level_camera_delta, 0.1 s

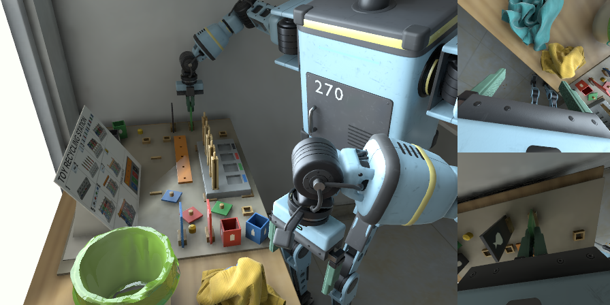R -163 665 1403, -1 100 0, 98 1 17, 5. L 129 503 424, 0 100 0, -65 0 76, 110. Base. Camera 771, 0 54 84, 100 -1 0

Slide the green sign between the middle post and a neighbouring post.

R501493501500500499495 L500500500 B500500500
